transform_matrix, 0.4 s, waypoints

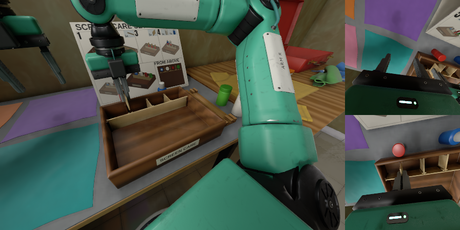R 455 -109 94, 0 0 -100, -11 -99 0, 3. L 520 55 159, -1 0 -100, 3 -100 0, 66. Base. Head -36 40. Camera 123 -50 279, 62 -44 -65, -58 -81 0
right matrix: 0.994 -0.107 0.002 0.455 -0.107 -0.994 0.000 -0.109 0.002 0.000 -1.000 0.094; gripper: 0.003
left matrix: 0.999 0.032 -0.014 0.520 0.032 -0.999 0.004 0.055 -0.014 -0.005 -1.000 0.159; gripper: 0.066
base: 0.000 0.000 0.000
head: -0.620 0.700

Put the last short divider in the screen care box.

right matrix: 0.995 -0.099 -0.003 0.455 -0.099 -0.995 0.000 -0.109 -0.003 0.000 -1.000 0.088; gripper: 0.000
left matrix: 0.999 0.032 -0.014 0.520 0.032 -0.999 0.004 0.055 -0.014 -0.004 -1.000 0.159
